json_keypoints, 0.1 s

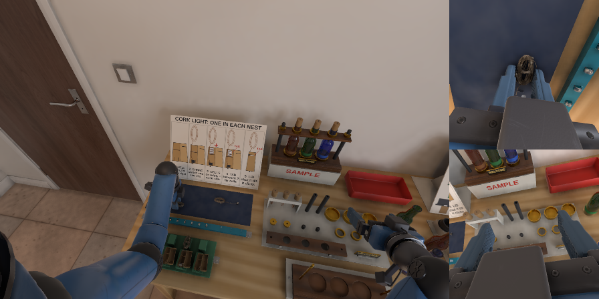R 452 -328 303, 82 0 -57, 0 -100 0, 94. L 546 307 12, 0 1 -100, -100 -2 0, 26. Base. Camera 108 14 866, 67 12 -73, 18 -98 0
{"right": {"points": [354.0, -328.2, 372.0, 452.3, -271.2, 303.2, 452.2, -385.2, 303.1]}, "left": {"points": [546.4, 306.4, 132.2, 522.7, 306.9, 12.3, 569.1, 307.8, 12.1]}, "base": [0.0, 0.0, 0.000]}

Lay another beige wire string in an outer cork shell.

{"right": {"points": [354.0, -328.2, 372.1, 452.3, -271.2, 303.3, 452.2, -385.2, 303.2]}, "left": {"points": [546.4, 306.6, 131.8, 525.4, 307.0, 11.9, 566.6, 307.8, 11.8]}}
